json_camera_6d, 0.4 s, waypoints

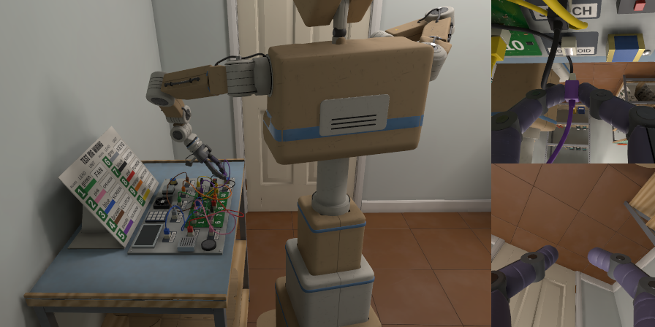R 478 -179 1520, -2 81 59, -91 23 -35, 26, tips 0 -21 146, 0 21 147. L -86 44 1492, 68 70 21, 12 -39 91, 5, tips 0 10 145, 0 -11 145. Base. Camera 772, -5 -89 -45
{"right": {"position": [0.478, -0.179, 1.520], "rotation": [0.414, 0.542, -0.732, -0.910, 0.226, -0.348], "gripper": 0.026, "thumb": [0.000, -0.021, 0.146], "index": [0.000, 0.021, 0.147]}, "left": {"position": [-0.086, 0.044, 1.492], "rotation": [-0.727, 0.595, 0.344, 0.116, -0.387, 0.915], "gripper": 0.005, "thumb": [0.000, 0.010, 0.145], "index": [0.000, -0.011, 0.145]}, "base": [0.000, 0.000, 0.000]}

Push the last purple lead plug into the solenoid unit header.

{"right": {"position": [0.478, -0.179, 1.520], "rotation": [0.414, 0.541, -0.732, -0.910, 0.226, -0.348], "gripper": 0.026, "thumb": [0.000, -0.022, 0.146], "index": [0.000, 0.022, 0.147]}, "left": {"position": [-0.087, 0.050, 1.490], "rotation": [-0.730, 0.592, 0.341, 0.112, -0.389, 0.914], "gripper": 0.000, "thumb": [0.000, -0.019, 0.126], "index": [0.000, 0.030, 0.116]}, "base": [0.000, 0.000, 0.000]}
